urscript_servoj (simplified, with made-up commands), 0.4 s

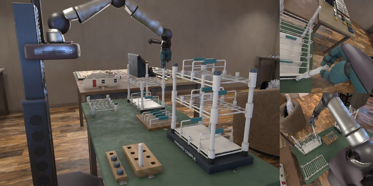R joints 3 67 -3 57 -130 -53 79, 708 67 317, 1 1 -100, 41 91 1, 8, tips 15 34 124, 23 56 125, 6 57 125, -10 43 56, -22 42 50. Torso joints 888. Base. Camera 83 -1282 481, 31 92 -23, 95 -32 -1
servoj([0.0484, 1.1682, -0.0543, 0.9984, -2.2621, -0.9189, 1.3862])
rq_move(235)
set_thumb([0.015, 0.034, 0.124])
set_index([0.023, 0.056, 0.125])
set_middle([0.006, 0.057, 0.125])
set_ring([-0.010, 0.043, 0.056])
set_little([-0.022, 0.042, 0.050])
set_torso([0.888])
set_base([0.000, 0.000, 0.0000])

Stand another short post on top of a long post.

servoj([0.0502, 1.2020, -0.0514, 0.9874, -2.2488, -0.9018, 1.3636])
rq_move(255)
set_thumb([0.016, 0.043, 0.121])
set_index([0.023, 0.052, 0.123])
set_middle([0.006, 0.051, 0.122])
set_little([-0.021, 0.041, 0.051])
